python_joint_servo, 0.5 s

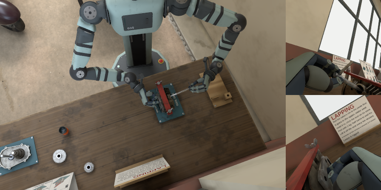R joints 57 29 66 108 -52 36 -48, 481 58 83, 31 94 -18, 95 -31 -1, 0, tips 17 37 67, 14 41 105, 5 37 62, -8 34 55. L joints 77 67 35 98 -73 -24 -38, 443 232 134, 18 -97 -15, -87 -9 -49, 2, tips 13 -30 104, 20 -45 106, 5 -44 105, -9 -36 47. Torso joints 770. Base. Camera 834 -45 1335, -31 2 -95, 13 99 -2
right.servo_j([1.000, 0.499, 1.146, 1.879, -0.912, 0.626, -0.846])
right.gripper.move(0.000)
right.move_thumb(0.017, 0.037, 0.067)
right.move_index(0.014, 0.041, 0.105)
right.move_middle(0.005, 0.037, 0.062)
right.move_ring(-0.008, 0.034, 0.055)
left.servo_j([1.341, 1.176, 0.608, 1.705, -1.280, -0.416, -0.664])
left.gripper.move(0.002)
left.move_thumb(0.013, -0.030, 0.104)
left.move_index(0.020, -0.045, 0.106)
left.move_middle(0.005, -0.044, 0.105)
left.move_ring(-0.009, -0.036, 0.047)
torso.move(0.770)
base.move(0.000, 0.000, 0.000)

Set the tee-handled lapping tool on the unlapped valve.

right.servo_j([0.997, 0.469, 1.150, 1.884, -0.911, 0.627, -0.860])
right.move_thumb(0.018, 0.037, 0.068)
right.move_index(0.021, 0.017, 0.091)
left.servo_j([1.327, 1.159, 0.612, 1.705, -1.289, -0.404, -0.674])
left.gripper.move(0.000)
left.move_thumb(0.015, -0.040, 0.101)
left.move_index(0.018, -0.038, 0.103)
left.move_middle(0.005, -0.041, 0.104)
left.move_ring(-0.009, -0.035, 0.047)
